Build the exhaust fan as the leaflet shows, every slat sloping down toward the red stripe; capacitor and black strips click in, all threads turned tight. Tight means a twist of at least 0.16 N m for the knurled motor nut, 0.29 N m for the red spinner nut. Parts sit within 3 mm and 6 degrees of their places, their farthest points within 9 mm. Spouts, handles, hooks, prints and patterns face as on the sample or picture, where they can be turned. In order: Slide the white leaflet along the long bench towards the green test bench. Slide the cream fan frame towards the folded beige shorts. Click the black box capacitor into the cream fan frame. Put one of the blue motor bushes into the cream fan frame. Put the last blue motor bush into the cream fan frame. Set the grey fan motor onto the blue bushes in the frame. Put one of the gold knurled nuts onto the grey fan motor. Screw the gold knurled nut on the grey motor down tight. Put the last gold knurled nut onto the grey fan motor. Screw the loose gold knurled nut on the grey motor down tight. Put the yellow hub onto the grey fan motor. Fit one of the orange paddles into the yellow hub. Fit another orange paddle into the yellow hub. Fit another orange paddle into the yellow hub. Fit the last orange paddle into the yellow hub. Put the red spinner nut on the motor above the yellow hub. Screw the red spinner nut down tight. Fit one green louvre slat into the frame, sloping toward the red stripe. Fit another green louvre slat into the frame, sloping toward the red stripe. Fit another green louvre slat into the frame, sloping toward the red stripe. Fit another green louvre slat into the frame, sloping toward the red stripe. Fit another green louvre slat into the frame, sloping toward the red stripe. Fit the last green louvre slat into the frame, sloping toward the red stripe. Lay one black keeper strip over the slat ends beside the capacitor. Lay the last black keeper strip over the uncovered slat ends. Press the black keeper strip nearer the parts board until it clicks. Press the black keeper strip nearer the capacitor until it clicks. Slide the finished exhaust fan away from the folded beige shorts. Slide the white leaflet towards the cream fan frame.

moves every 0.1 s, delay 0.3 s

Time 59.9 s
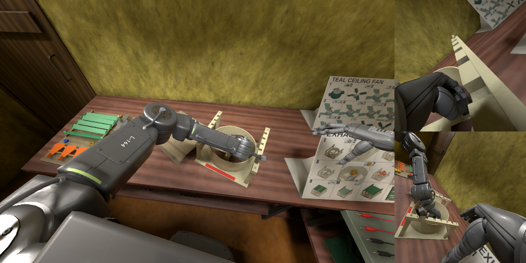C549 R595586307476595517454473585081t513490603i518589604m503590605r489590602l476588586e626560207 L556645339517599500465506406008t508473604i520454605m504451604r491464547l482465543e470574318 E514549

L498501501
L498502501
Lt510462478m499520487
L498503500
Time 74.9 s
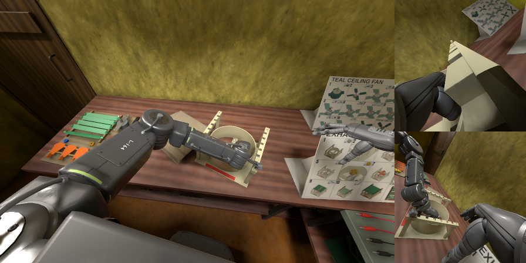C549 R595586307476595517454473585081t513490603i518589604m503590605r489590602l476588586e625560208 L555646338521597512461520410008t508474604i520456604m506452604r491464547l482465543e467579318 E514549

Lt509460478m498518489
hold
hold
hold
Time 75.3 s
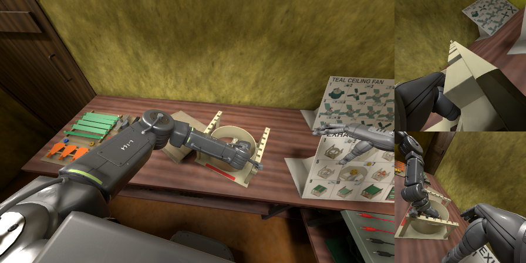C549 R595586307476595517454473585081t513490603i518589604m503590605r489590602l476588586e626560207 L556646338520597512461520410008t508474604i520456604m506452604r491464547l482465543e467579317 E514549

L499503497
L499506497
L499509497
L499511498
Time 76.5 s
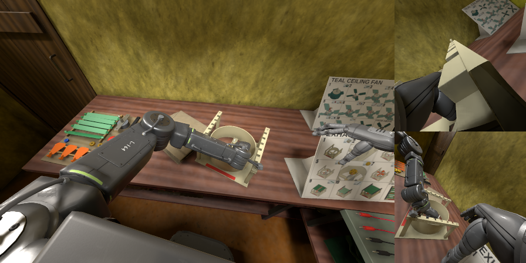C548 R596586307476595518454473585081t513490603i518589604m503590605r489590602l476588586e626560209 L556647338520597512462519410008t508475604i520457603m506453602r491464547l482465543e468580318 E514549

L500498499
L500498499
hold
hold
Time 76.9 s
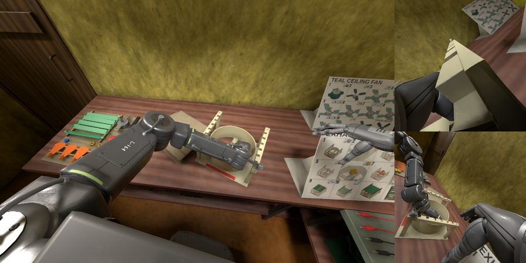C548 R596586307476595518454473585081t513490603i518589604m503590605r489590602l476588586e626560208 L556647338520597512462519410008t508475604i520457603m506453602r491464547l482465543e468580318 E514549

hold
hold
hold
hold
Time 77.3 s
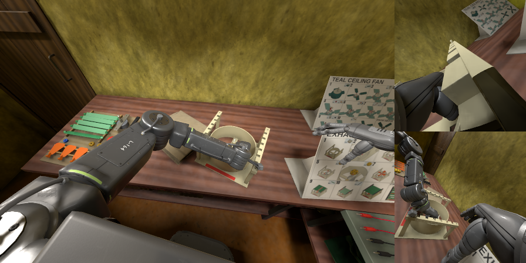C549 R595586307476595517454473585081t513490603i518589604m503590605r489590602l476588586e626560207 L556646337520597512461519410008t508475604i520456604m506453603r491464547l482465543e467579317 E514549

L499496499
L499491499
L499485499i496518491m498518490
L499482499
L499482499
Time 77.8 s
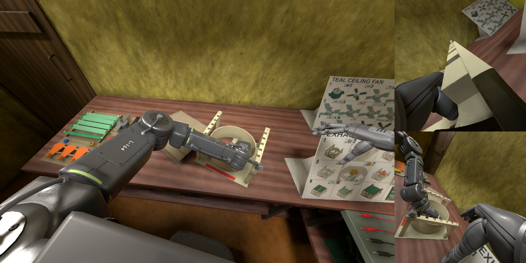C549 R595586307476595517454473585081t513490603i518589604m503590605r489590602l476588586e626560207 L555646337520597512461520410008t508474604i520455604m506452604r491464547l482465543e467579317 E514549

L499485499e500490503
L499490500t511460477i497519489m498519488e501492502
hold
L499498499
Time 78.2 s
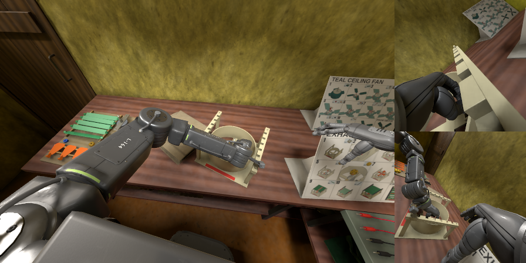C549 R595586307476595517454473585081t513490603i518589604m503590605r489590602l476588586e625560207 L555641337520597512461519410008t507474604i519455605m506452604r491464547l482465543e466577318 E514549

hold
hold
L498501501496500495500t513463481i497516492m498518489
L498504503491499490500t513466483i497515492m498517489
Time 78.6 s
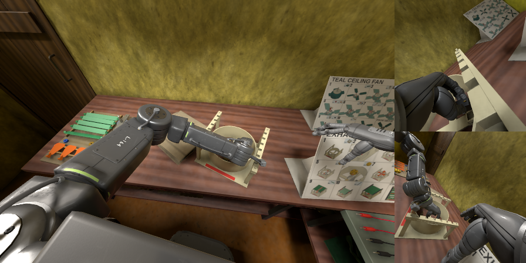C549 R595586307476595517454473585081t513490603i518589604m503590605r489590602l476588586e625560207 L555639337520597512461519410007t506473604i519456604m506452604r491464547l482465543e466575319 E514549

L496507505487499484500t512467484i497514493m498517490
L495509506484499480500t511468485m499516490
L496509505485500481500t510469486i495513494m498515491e476516498
L497507504488500484500e482513498
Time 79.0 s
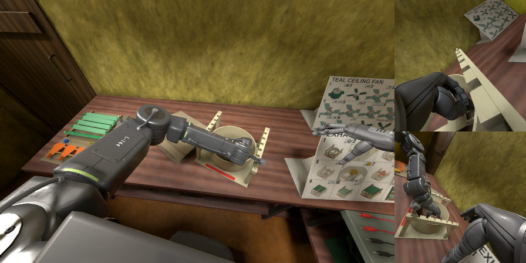C549 R595586307476595517454473585081t513490603i518589604m503590605r489590602l476588586e625560207 L555640337524597509461518409008t507474604i521456604m505452604r491464547l482465543e464576319 E514549

L498504502493500490500t509469487
Lt508470487
Lt509470487i494512494m496514492
hold
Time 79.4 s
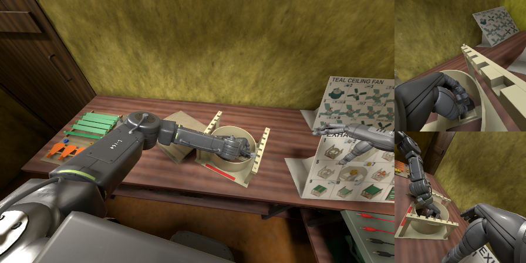C549 R595586307476595517454473585081t513490603i518589604m503590605r489590602l476588586e626560207 L556642339543590493465510407008t509474604i522456604m508452604r491464547l482465543e456581318 E514549

Li497513493
Lt507470487i501517492m502511494
Lt503470487m503509495
hold
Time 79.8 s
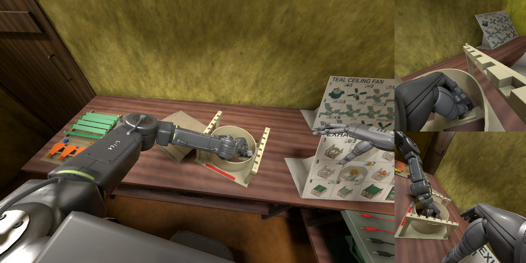C549 R595586307476595517454473585081t513490603i518589604m503590605r489590602l476588586e625560207 L555643339547588491465508407009t509475604i517454605m504453604r491464547l482465543e455582318 E514549

Lt503469487i494513494m501510494
hold
hold
L499500498502501506500t507469487m501513493
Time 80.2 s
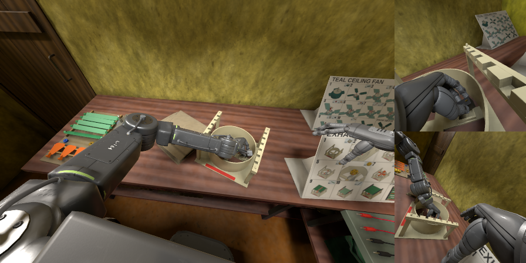C549 R595586307476595517454473585081t513490603i518589604m503590605r489590602l476588586e625560207 L555643339547588491465509407008t510476605i523456604m504453604r491464547l482465543e455582318 E514549

L498500497505502513500
L499500496506503517500
L499500496507504516500
L499500497505503511500
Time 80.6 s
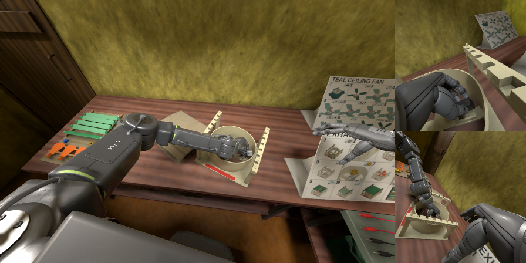C549 R595586307476595517454473585081t513490603i518589604m503590605r489590602l476588586e626560207 L555643339547588491465509407008t508476605i523457604m503453604r491464547l482465543e455582318 E514549

Lt508472488i494510494m500516490
hold
L498499500500500501500
hold
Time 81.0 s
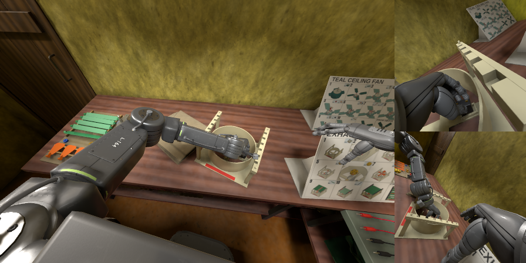C549 R595586307476595517454473585081t513490603i518589604m503590605r489590602l476588586e625560207 L555643338531595495461509408006t508474604i523459603m505451605r491464547l482465543e460577319 E514549

Li495513493m502516490
L499499499
hold
Lt505472488i500512494m500515491
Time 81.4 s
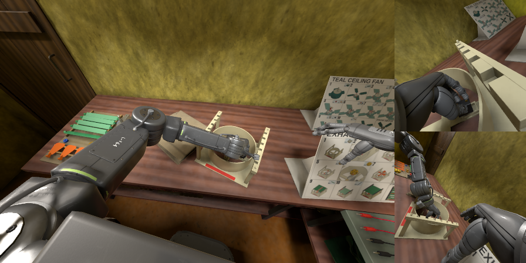C549 R595586307476595517454473585081t513490603i518589604m503590605r489590602l476588586e626560207 L555643338528596497460508409007t509474604i522457604m502452604r491464547l482465543e461577319 E514549

hold
hold
Lt503472488i497512494m499514491
L497498501500500499500t502476491i496510495m499512493
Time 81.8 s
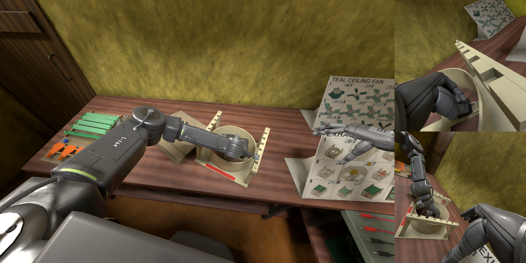C549 R595586307476595517454473585081t513490603i518589604m503590605r489590602l476588586e625560207 L555643338528596496460508409007t510474604i517457604m505452604r491464547l482465543e461577319 E514549

L494495504499500497500t503480493i498509496
L488494508499501495500t503482494i501506497m502511494e485496503
L481496511499501494500t503484495m498508495e478496504
L476499512498501493500t503485495i500504498m498507496e473499503
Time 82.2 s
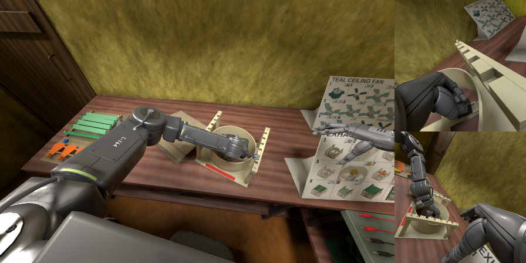C549 R595586307476595517454473585081t513490603i518589604m503590605r489590602l476588586e625560207 L555643338528596496460508409007t509474604i517456604m502452604r491464547l482465543e461577319 E514549

L474502513498501493500t503486496m498509495
L479506510498501494500i499504498
L486511507499501496500t503487497
L493513503i499503499
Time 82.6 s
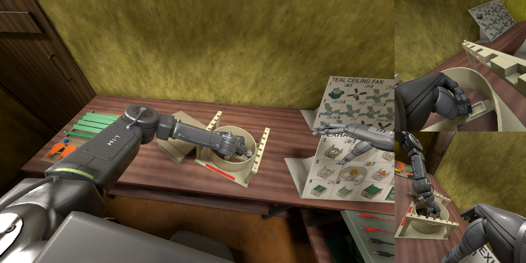C549 R595586307476595517454473585081t513490603i518589604m503590605r489590602l476588586e625561207 L551642341532595495459509409007t508474604i518457603m506451604r491464547l482465543e455576320 E514549

L497512501m499509496
Lt503487496
L498504499
hold
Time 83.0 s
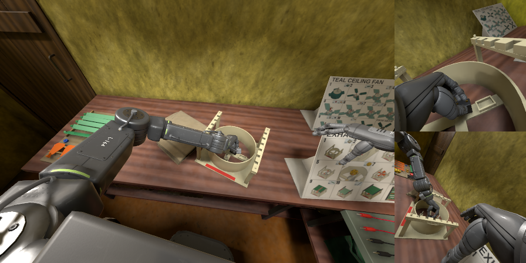C549 R595586307476595517454473585081t513490603i518589604m503590605r489590602l476588586e626561207 L545645344538592493459510409008t508474604i518457603m505451604r491464547l482465543e449579320 E514549

hold
hold
hold
L500501498
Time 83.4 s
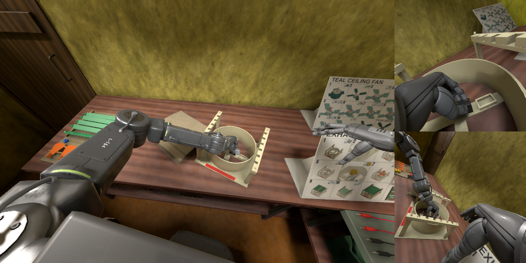C549 R595586307476595517454473585081t513490603i518589604m503590605r489590602l476588586e626561207 L545647345538592493459510409008t509474604i519457604m505451605r491464547l482465543e449580319 E514549

L500500498t501490498i500502500m500507497
Lt500497499i500501500m500502499
L499499499t500501500i500499500m500499500
Lt500501500i500498500m500499500
